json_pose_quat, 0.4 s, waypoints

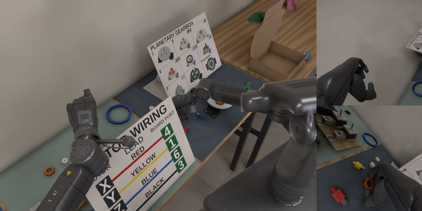R 587 -192 1, 0 0 -100, 82 57 0, 21, tips 16 21 107, 17 71 108, 6 44 74, -10 40 66, -21 39 60. L 519 205 345, 73 -15 -67, -62 27 -74, 19, tips 16 -23 106, 17 -71 108, 6 -43 74, -10 -40 66, -21 -39 60. Base. Camera -81 345 958, 58 -38 -72, -55 -84 0
{"right": {"position": [0.587, -0.192, 0.001], "rotation": [0.000, -0.464, -0.886, 0.002], "gripper": 0.021, "thumb": [0.016, 0.021, 0.107], "index": [0.017, 0.071, 0.108], "middle": [0.006, 0.044, 0.074], "ring": [-0.010, 0.040, 0.066], "little": [-0.021, 0.039, 0.060]}, "left": {"position": [0.519, 0.205, 0.345], "rotation": [0.277, -0.526, 0.747, -0.298], "gripper": 0.019, "thumb": [0.016, -0.023, 0.106], "index": [0.017, -0.071, 0.108], "middle": [0.006, -0.043, 0.074], "ring": [-0.010, -0.040, 0.066], "little": [-0.021, -0.039, 0.060]}, "base": [0.000, 0.000, 0.000]}

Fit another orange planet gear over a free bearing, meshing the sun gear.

{"right": {"gripper": 0.006, "thumb": [0.016, 0.026, 0.105], "index": [0.018, 0.064, 0.105], "middle": [0.006, 0.044, 0.071], "ring": [-0.010, 0.040, 0.063], "little": [-0.021, 0.039, 0.056]}, "left": {"thumb": [0.017, -0.022, 0.107], "middle": [0.006, -0.043, 0.075]}}
